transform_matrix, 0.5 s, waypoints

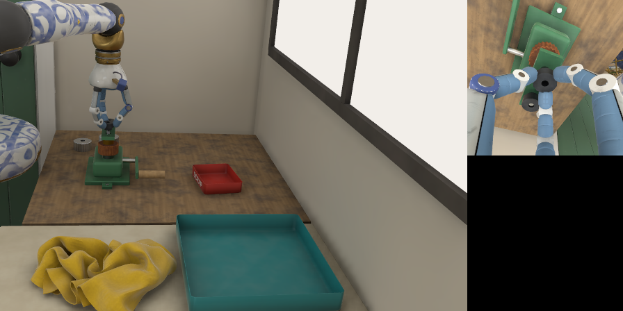R 400 4 149, 0 0 -100, -99 14 0, 22, tips 0 -19 146, 17 9 146, -16 10 146. Base. Camera 445 -1360 586, 19 92 -35, 98 -17 8
matrix: -0.137 -0.991 0.005 0.400 -0.991 0.137 0.002 0.004 -0.003 -0.005 -1.000 0.149; gripper: 0.022; thumb: 0.000 -0.019 0.146; index: 0.017 0.009 0.146; middle: -0.016 0.010 0.146
base: 0.000 0.000 0.000

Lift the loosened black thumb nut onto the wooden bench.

matrix: -0.153 -0.988 0.005 0.400 -0.988 0.153 0.001 0.006 -0.002 -0.005 -1.000 0.157; gripper: 0.007; thumb: 0.000 -0.006 0.140; index: 0.001 0.001 0.137; middle: -0.001 0.001 0.137
